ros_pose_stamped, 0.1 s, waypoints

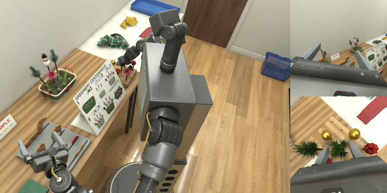R 207 -669 143, 32 -47 -82, -83 -56 0, 61. L 513 245 513, 57 -82 -7, -79 -53 -30, 110. Base. Camera 262 736 1295, -13 -68 -72, -99 5 14
right_pose: {position: {x: 0.2066, y: -0.6686, z: 0.1430}, orientation: {x: 0.842, y: -0.450, z: 0.263, w: 0.141}}
right_gripper: {position: 0.0609}
left_pose: {position: {x: 0.5127, y: 0.2451, z: 0.5132}, orientation: {x: 0.589, y: -0.433, z: 0.646, w: 0.218}}
left_gripper: {position: 0.1100}
base: {forward: 0.0000, left: 0.0000, turn_left: 0.000}

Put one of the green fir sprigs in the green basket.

right_pose: {position: {x: 0.2066, y: -0.6684, z: 0.1680}, orientation: {x: 0.840, y: -0.452, z: 0.264, w: 0.145}}
right_gripper: {position: 0.0548}
left_pose: {position: {x: 0.5134, y: 0.2453, z: 0.5133}, orientation: {x: 0.589, y: -0.433, z: 0.646, w: 0.218}}
base: {forward: 0.0000, left: 0.0000, turn_left: -0.001}
